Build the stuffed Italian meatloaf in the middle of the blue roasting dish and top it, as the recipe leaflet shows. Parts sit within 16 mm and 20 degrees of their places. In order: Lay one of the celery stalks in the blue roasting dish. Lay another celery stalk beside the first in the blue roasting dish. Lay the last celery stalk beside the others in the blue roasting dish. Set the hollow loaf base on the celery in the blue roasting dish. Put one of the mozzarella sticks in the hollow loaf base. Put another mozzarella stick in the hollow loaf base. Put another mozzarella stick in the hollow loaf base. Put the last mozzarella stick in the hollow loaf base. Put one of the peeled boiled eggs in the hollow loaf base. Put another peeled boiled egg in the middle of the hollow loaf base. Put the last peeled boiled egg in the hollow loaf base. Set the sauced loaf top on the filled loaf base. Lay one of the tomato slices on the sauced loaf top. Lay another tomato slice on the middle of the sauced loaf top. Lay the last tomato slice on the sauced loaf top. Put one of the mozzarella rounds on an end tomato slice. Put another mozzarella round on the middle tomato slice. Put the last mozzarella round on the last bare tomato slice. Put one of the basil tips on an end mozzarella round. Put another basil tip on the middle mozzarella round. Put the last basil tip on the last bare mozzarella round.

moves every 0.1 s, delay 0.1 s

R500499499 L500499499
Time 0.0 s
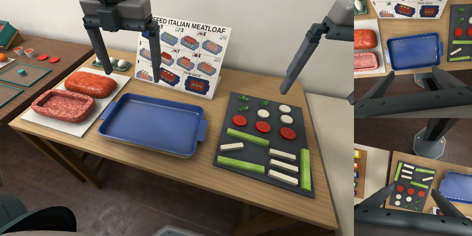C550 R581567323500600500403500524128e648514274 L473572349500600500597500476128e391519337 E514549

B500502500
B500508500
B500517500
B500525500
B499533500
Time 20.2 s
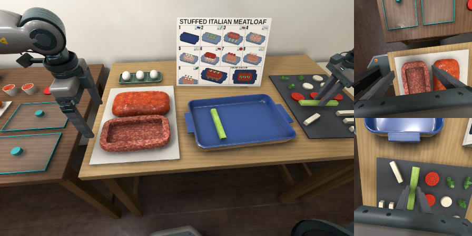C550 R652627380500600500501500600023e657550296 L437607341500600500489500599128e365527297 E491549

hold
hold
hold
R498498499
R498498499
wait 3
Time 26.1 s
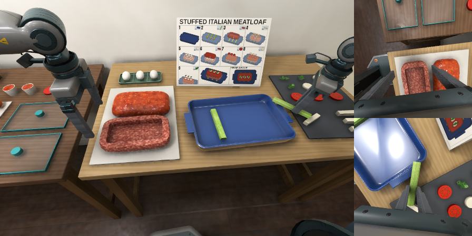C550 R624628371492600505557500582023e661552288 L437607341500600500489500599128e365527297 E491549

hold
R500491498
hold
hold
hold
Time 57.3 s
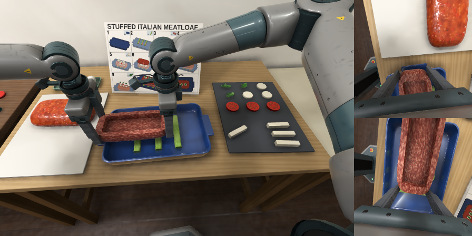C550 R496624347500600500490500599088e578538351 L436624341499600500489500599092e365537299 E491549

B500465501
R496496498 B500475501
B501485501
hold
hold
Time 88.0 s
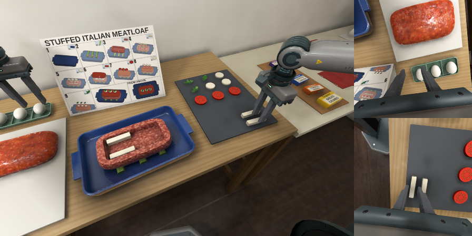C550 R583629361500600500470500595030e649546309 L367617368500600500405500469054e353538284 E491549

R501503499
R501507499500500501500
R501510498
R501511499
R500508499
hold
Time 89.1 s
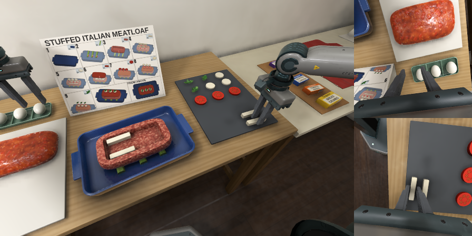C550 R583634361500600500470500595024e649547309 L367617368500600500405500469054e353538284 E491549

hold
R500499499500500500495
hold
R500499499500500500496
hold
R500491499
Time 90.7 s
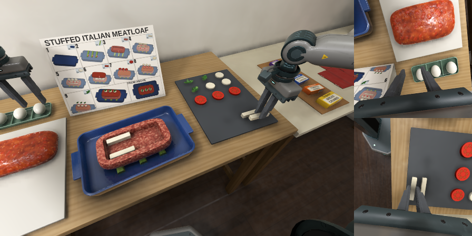C550 R583625361500600500470500595017e649544308 L367617368500600500405500469054e353538284 E491549

R446479484493498498500e464482540
R435484481492498497500e452481549
R430489480491498497500e446483551
R428492479491497497500e440485551
R428493478491497497500e437488548
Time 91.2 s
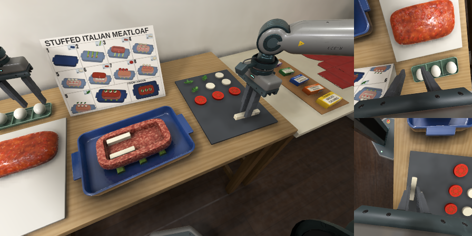C550 R563618356503600492467509594017e636538323 L367618368500600500405500469054e353538284 E491549

R428494478491497497500e432491546
R428494478491497497500e430493542
R428494478490497497500e428495538
R428494478491498497500e425497534
R428495478491498497500e425498529
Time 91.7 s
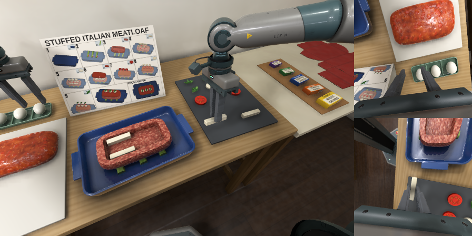C550 R535616348509597479464523591017e610533341 L367618368500600500405500469054e354538284 E491549

R428494478491498497500
R429495478491497497500
R429495479491497497500
R429497479491497497500
R430500479492498497500e421512507
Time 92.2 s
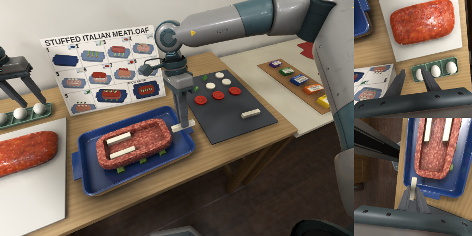C550 R506614339515593467463536586017e579533351 L367618368500600500405500469054e354538284 E491549

R436509480493498498500e427514503
R445517483495498499500e438520501
R464525488e458523501
R482529493e476522501
R494525497e490518501
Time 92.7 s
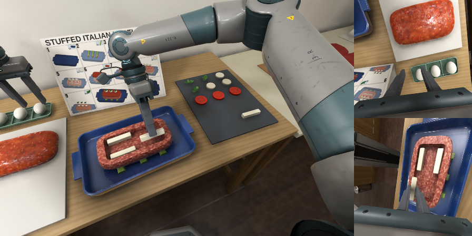C550 R482618333520589459462545581017e552539352 L368618368500600500405500469054e354538284 E491549

R500518499
R500509499
R501504499
hold
hold
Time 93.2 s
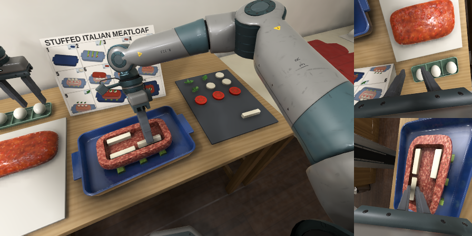C550 R480625332519589459462545581017e550544353 L368617368500600500405500469054e354538284 E491549

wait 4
R502499499
hold
hold
hold
R501499500500500500510
hold
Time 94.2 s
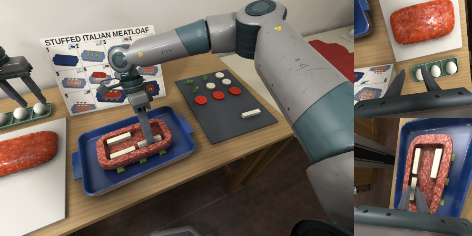C550 R480625332519589459462545581022e550544353 L368618368500600500405500469054e354538284 E491549

R501498499
R501492499
R504484500
R516476505501501500500
R532474510503501501504
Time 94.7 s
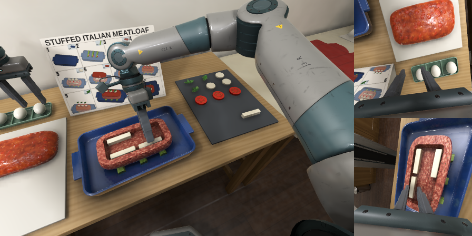C550 R481623332519589459461545581027e550543353 L368618368500600500405500469054e354538284 E491549

R550480517505501502500
R562488522506501503500e563485498
R569496525508501504500e570490495
R571500526508501504500e573492491
R572503526509501504500e574496487
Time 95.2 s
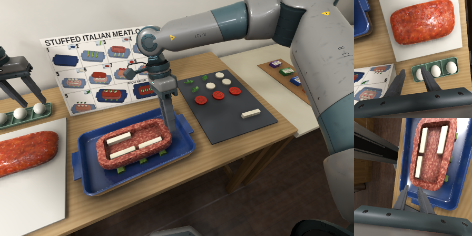C550 R501617340515593466461537584031e570536352 L368618368500600500405500469054e354538284 E491549

R572504527509502503500e574498483
R572505527509502503500e570500480
R572505526509502503500e570502476
R572505526509501503500e567504473
R572505526509501503500e567506469
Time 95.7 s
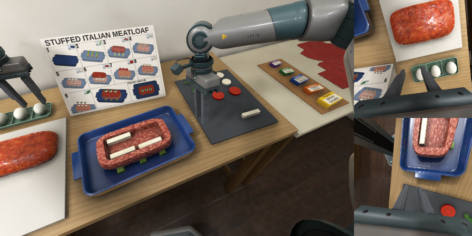C550 R529619351509597477462524589031e600535345 L367618368500600500405500469054e354538284 E491549

R572505526509501503500e564507466
R572505527509501503500e560509464
R572505527509501503500e557511462
R572506526509502503500e552511461
R571509526509502503500
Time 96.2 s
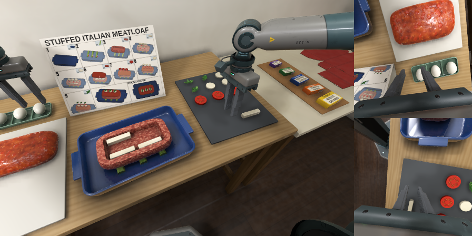C550 R557621362504599489462512592031e626537331 L367617368500600500405500469054e353538284 E491549

R568514525509502503500
R556518520508501502500
R540521514506501502500
R523516507
hold
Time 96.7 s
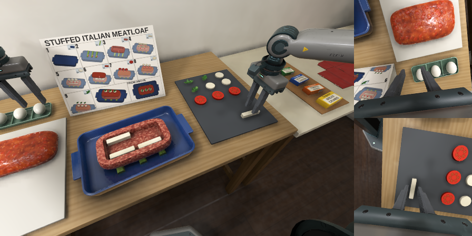C550 R579628371500600499464501593031e642543317 L367617368500600500405500469054e353538284 E491549

R504503501
hold
hold
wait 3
R498499499
hold
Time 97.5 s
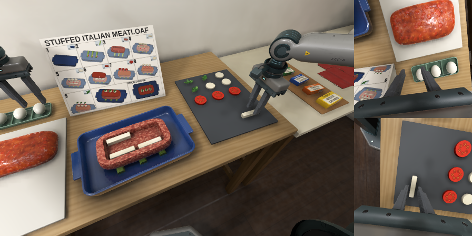C550 R581629371499600500464500593031e644545316 L367617368500600500405500469054e353538284 E491549

hold
hold
hold
R500503498500501499500
R500507498500502499500
R500510498
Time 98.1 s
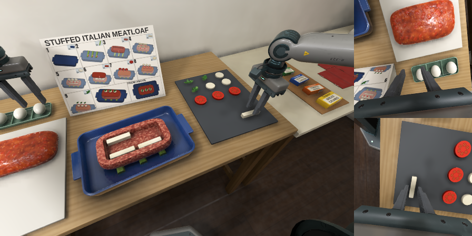C550 R581630371500600500465500593031e644545316 L367617368500600500405500469054e353538284 E491549

R500511499500502500500
R501508499
hold
hold
R500500499501500500493
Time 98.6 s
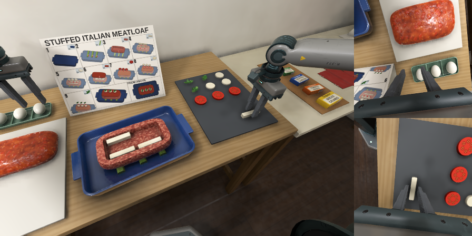C550 R581633371500600500466500594031e643546317 L367617368500600500405500469054e353538284 E491549

hold
hold
hold
hold
R500499499500500500495
hold
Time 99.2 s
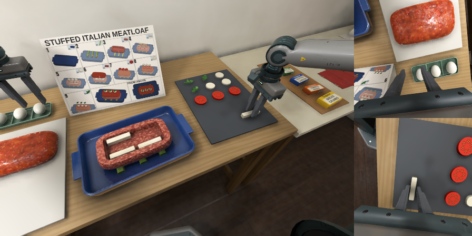C550 R581633371500600501466500594024e643547316 L367617368500600500405500469054e353538284 E491549

R500499499500500500497
hold
R500491499500500500497
R500476499e499490500
R500470499e499486499
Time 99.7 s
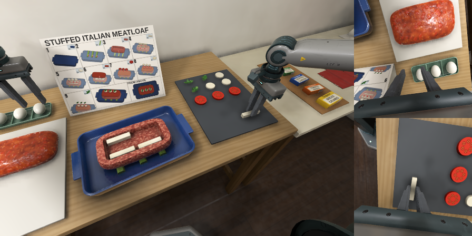C550 R581633371500600500466500594017e643546316 L367617368500600500405500469054e353538284 E491549

R500475499
hold
R501495499500500500496
R501498499500500500509
hold
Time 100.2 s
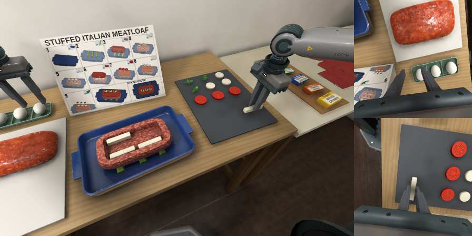C550 R581625371500600500466500594016e644543316 L367617368500600500405500469054e353538284 E491549

hold
hold
R490490497501500500500
R479482494502499501500
R460478489505499502500
R445480484507498502500
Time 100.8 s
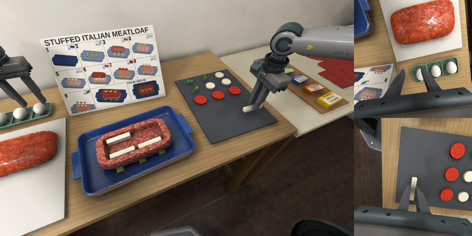C550 R578623371500600501466499594017e643542316 L367617368500600500405500469054e353538284 E491549

R433485481508498503500e476489524
R429489480508498504500e470488528
R427492479508498504500e465488531
R427494479509498504500e461491533
R426494478509498504500e455491535
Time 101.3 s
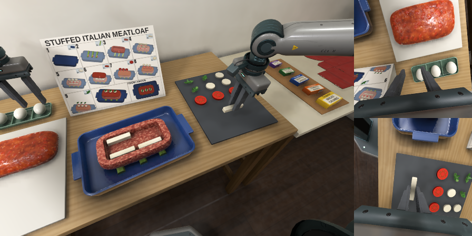C550 R554618364497599512464488593017e634537324 L367618368500600500405500469054e354538284 E491549

R426494478509498505500e449491535
R426495478509498505500e445490535
R427495479509497505500
R427495479509497505500
R427495478508497504500
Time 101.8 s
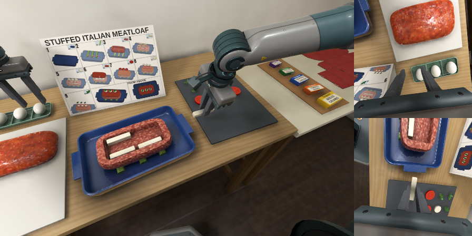C550 R525616357491597524463474589017e614533338 L367617368500600500405500469054e354538284 E491549

R427495478508498504500e425496528
R426495479509498505500e422497524
R427496479509498505500e420498519
R428500479509498505500e419502515
R435508481507498504500e425510511
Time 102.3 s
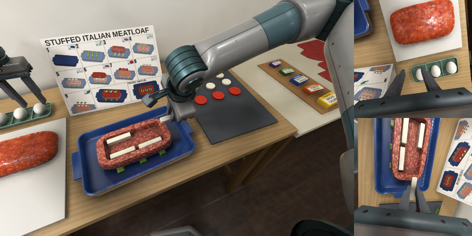C550 R496614349485593535462462584017e584531349 L367618368500600500405500469054e354538284 E491549

R444518483506498503500e433517508
R463525489e455523506
R481528493e473523504
R494524497
R500518498500500501500
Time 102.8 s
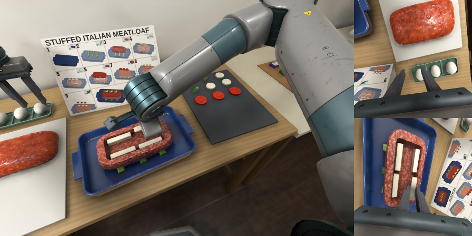C550 R476621343482589541462455581017e560536353 L368618368500600500405500469054e354538284 E491549

hold
R501504499
hold
R501500499
hold
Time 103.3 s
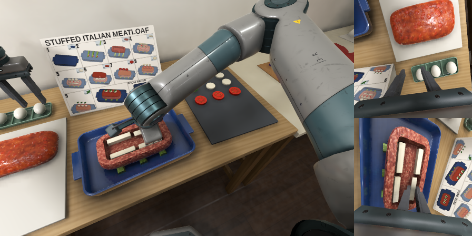C550 R475626343481589541462455581017e559540353 L367618368500600500405500469054e354538284 E491549

hold
hold
hold
R502499499
hold
hold
R502499499500500500510
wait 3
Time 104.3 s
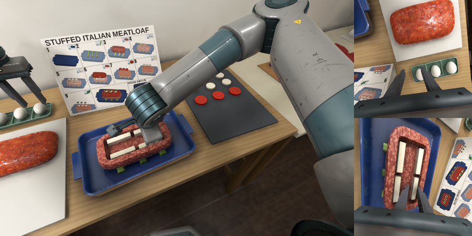C550 R475626343481589541462455581027e559540353 L367618368500600500405500469054e354538284 E491549

R501495499 L496502504
R501488499 L486509514
R506478502499501500500 L478517523500499500500
R515469506498502499500 L474523527
R529467513495504498540 L478522522
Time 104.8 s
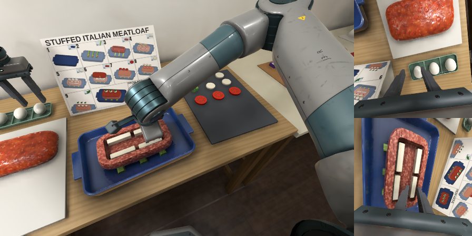C550 R476622343482589541462455581027e560538353 L363621373501600499405500468054e356540288 E491549

R544472519492507497540 L487514513501499501500
R555480524489509496540e559485491
R561488526487511495540
R563493527486511495540
R563497528485511496540
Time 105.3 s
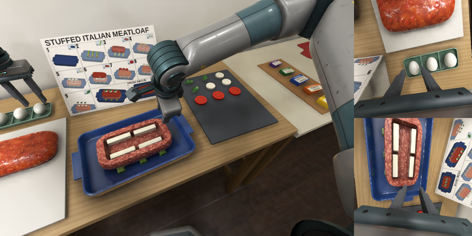C550 R494613352490595531469467589057e579531350 L358626377500600500406500467054e359544293 E491549

R563499528486511496540
R563500528486511496540e551507485
R563501528486511497521e547507484
R563503528486511497500
R557508525487510498500 L501498499
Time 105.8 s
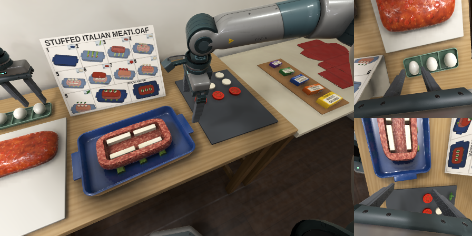C550 R518613363498599512482488598128e601533344 L358626377500600500406500467054e358544292 E491549

R545513519490509498500
R530514512493506499500
R516509506
R507504502
hold
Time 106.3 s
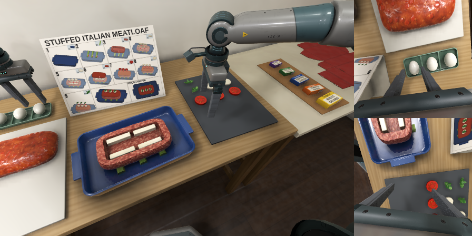C550 R532618370500600500491500600128e612537340 L358626377500600500406500467054e358544292 E491549

hold
hold
L499498498500497500500
L497500496500495500500
L497510496500495500500
L498521497
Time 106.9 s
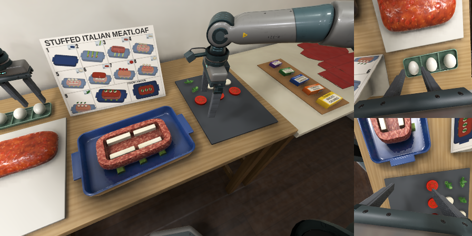C550 R533618370500600500492500600128e612538340 L357626377500600500407500464054e358544292 E491549

L500525498
L501520499
L501511499
L501504499
hold
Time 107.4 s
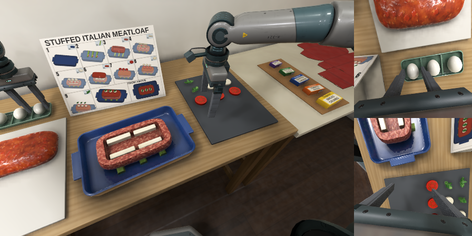C550 R533618370500600500492500600128e612538340 L357634376500600500407500463054e358548292 E491549

L501500499500500500494
hold
hold
hold
L501498499500500500494
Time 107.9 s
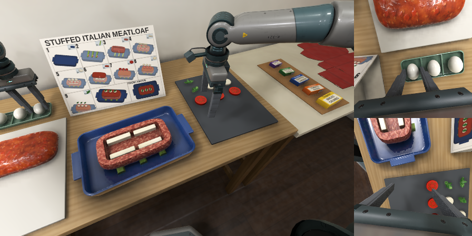C550 R533618370500600500492500600128e612538340 L357634376500600500407500463048e358548293 E491549

hold
L501498499500500500497
hold
L501496499501500500497
L501483499
L501471499
L501471499
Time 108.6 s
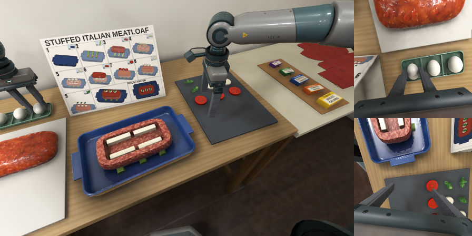C550 R533618370500600500492500600128e612538340 L357633376500600500407500463040e358548292 E491549

L501480498
hold
hold
hold
hold
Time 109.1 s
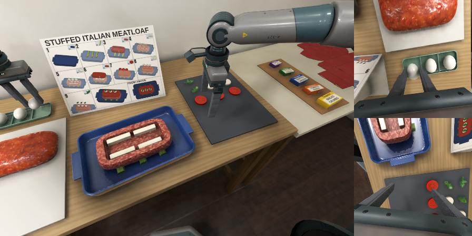C550 R533618370500600500492500600128e612538340 L357626376500600500407500463040e357545291 E491549

L510489496500503501500
L521481493500507501500e501488500
L538477488500513500500e499483495
L553479483500519500500
L564484479499523500500
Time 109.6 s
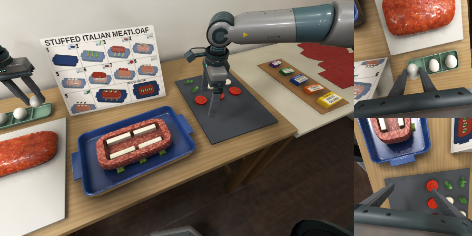C550 R533618370500600500492500600128e612538340 L364621374500600500404500471040e357541290 E491549

L569488478499525500500
L571491478499526500500
L572493478500526499500
L572493477500526499500e509491510
L572494477500526499500
